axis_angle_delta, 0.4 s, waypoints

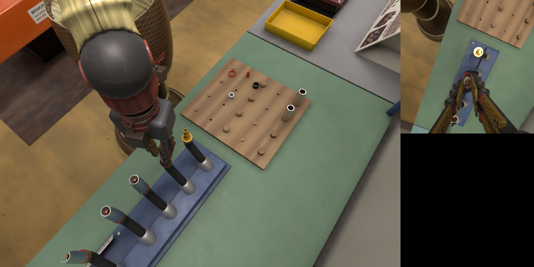R 508 -316 201, 0 0 -100, 93 38 0, 18. Camera 719 -423 711, -29 33 -90, 82 58 -5

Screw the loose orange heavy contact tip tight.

position: 0.0 -0.2 0.0; rotation: 0.01 0.00 1.00 52.8
